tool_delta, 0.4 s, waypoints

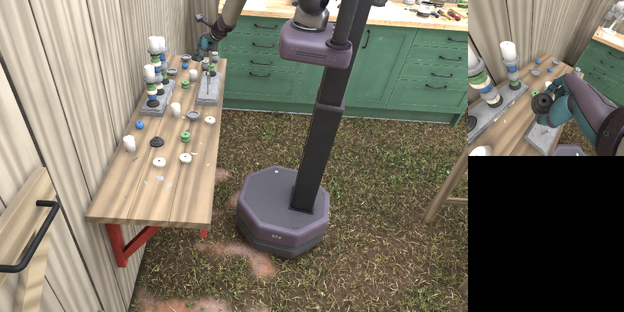R -122 612 1423, -40 91 -9, -23 0 97, 33, tips 15 14 125, 15 78 125, 6 46 62, -10 42 56, -22 41 51. Base. Camera 1625, 4 64 77, 100 -6 0

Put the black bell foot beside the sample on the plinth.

R458540418500500499484t501514499i501488498m500500500r499500501l500500500
